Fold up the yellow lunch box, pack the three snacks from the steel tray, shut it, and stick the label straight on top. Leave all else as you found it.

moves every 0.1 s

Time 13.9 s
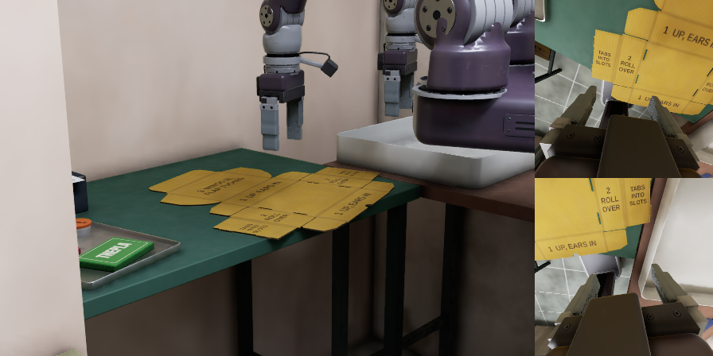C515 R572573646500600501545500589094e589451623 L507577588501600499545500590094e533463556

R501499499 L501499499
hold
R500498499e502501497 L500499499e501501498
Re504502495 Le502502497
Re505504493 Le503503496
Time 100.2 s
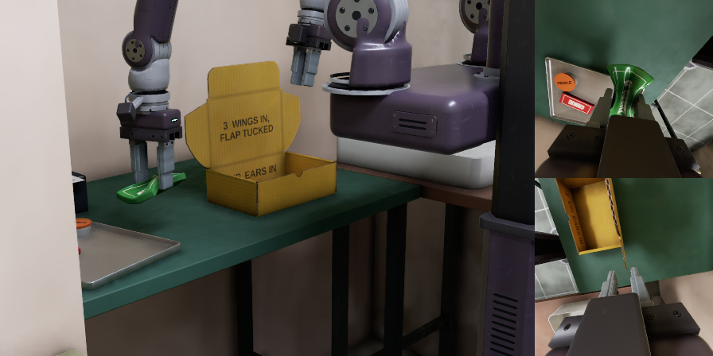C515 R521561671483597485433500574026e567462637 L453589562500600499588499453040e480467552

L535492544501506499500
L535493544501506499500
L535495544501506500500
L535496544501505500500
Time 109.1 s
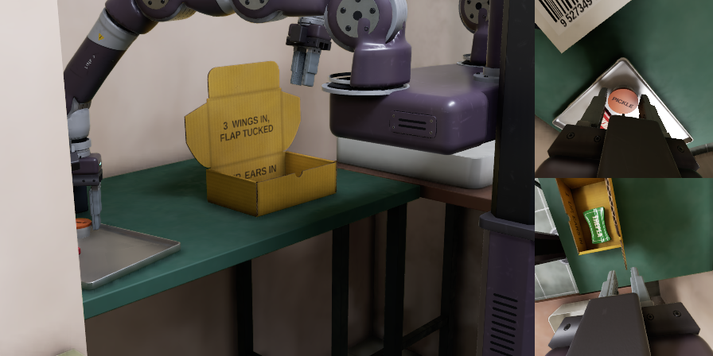C515 R521561671483597485433500574026e567462637 L414611570501600499600499505057e463506553

L501499499500500500497
L501499499
L501499500500500501497
hold
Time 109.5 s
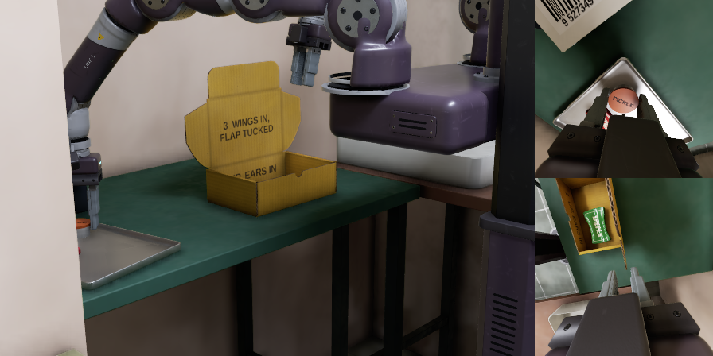C515 R521561671483597485433500574026e567462637 L414611570501600499600499505051e463506553

L502499500500500500497
hold
hold
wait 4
L501495499
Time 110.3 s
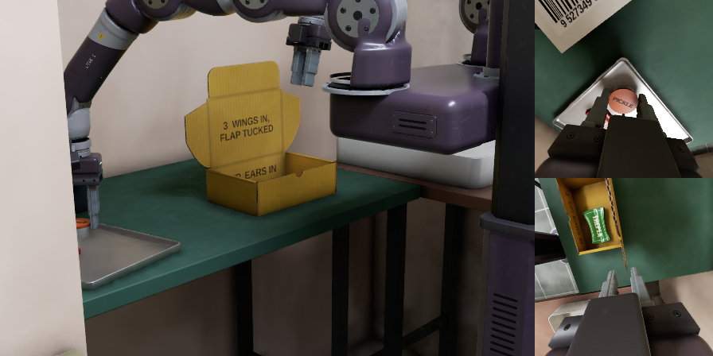C515 R521561671483597485433500574026e567462637 L414611570501600499600499505048e463506553

L501489500
L504472501
L510459503500502500500
L525462508500507500500
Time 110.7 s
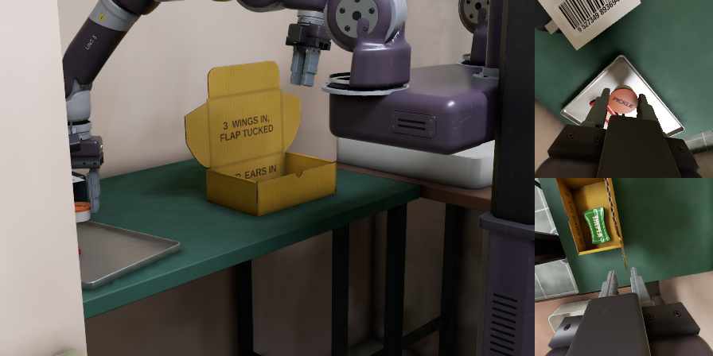C515 R521561671483597485433500574026e567462637 L416601570500600499600500504048e465496553

L540474513500511500500
L549484516500513499500
L551489517500514499500
L551491517500514499500
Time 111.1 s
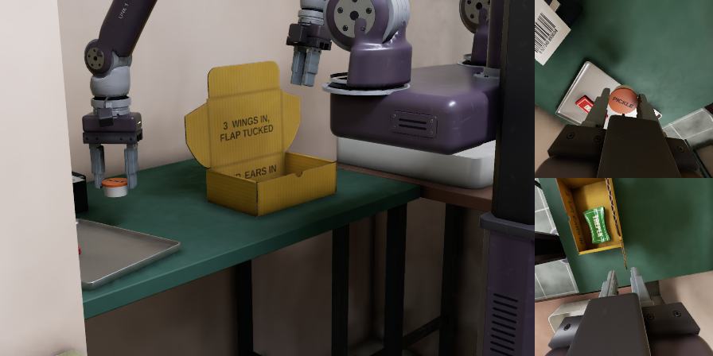C515 R521561671483597485433500574026e567462637 L434593577500600499599500487048e474481558

L551491517500514499500
L551492520500514499500
L550493523500514499500
Re499502501 L548494526501514499500e522487522
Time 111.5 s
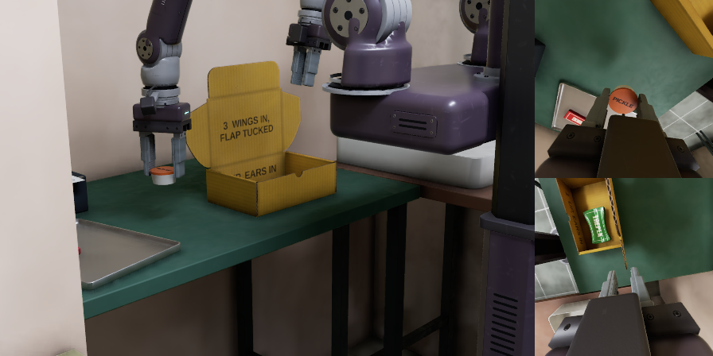C515 R521561671483597485433500574026e567462637 L455590585500600499594500467048e485472565

L546495530501515499500
L543498533500516499500
L540498535500516499500
L540498537501515499500
